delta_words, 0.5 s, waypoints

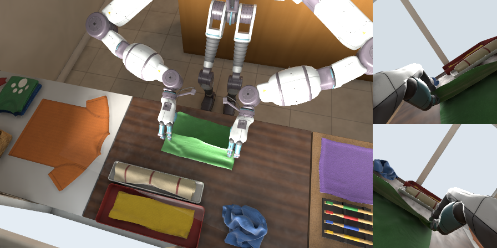R -148 972 430, -13 87 -48, -22 -50 -84, 0, tips 21 49 154, 31 62 155, 5 61 154. L 136 970 339, -13 86 -49, 22 50 84, 0, tips 22 -51 153, 32 -64 155, 6 -56 153. Base. Camera 1812, -6 89 45, 100 7 0

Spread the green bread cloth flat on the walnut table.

R right 3 down 12 away 12 tipnear 5 tipleft 1t504531486i497479490m502490494 L right 4 down 11 away 13 tipnear 4 tipleft 1t503471487i496522490m500506497 B500500500
